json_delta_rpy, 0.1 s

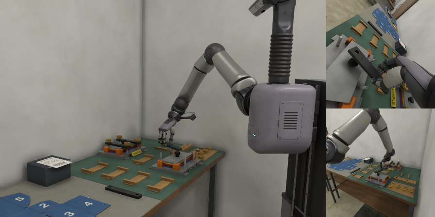R 359 -426 945, 0 -1 -100, 81 58 -1, 18, tips 13 22 105, 20 53 105, 4 52 106, -8 36 47. Base. Camera 487 903 1307, -8 -99 -15, -100 8 2

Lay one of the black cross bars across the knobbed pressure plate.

{"arm": {"position": {"x": -0.4, "y": 14.2, "z": -1.6}, "rotation": {"roll": 0.2, "pitch": 0.3, "yaw": 3.9}, "grip": 0.04, "thumb": {"thumb_x": -1.7, "thumb_y": -0.6, "thumb_z": 0.9}}}
